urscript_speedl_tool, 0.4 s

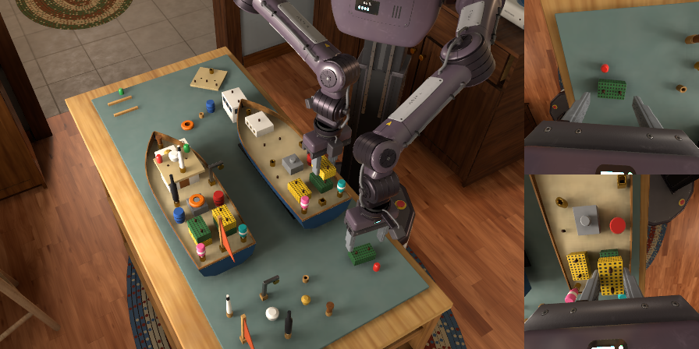R 144 986 901, 0 100 0, 87 0 49, 35. L 235 1055 721, -1 100 0, -94 -1 -35, 72. Base. Camera 1135, -1 75 66, 100 1 0

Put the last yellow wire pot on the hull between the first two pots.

speedl(in_tool([-0.001, -0.002, 0.004, 0.00, 0.00, 0.00]), a=5) # right
rq_move(197) # right
speedl(in_tool([0.000, 0.000, 0.000, 0.00, 0.00, 0.00]), a=5) # left
rq_move(87) # left
set_base([0.000, 0.000, 0.000])
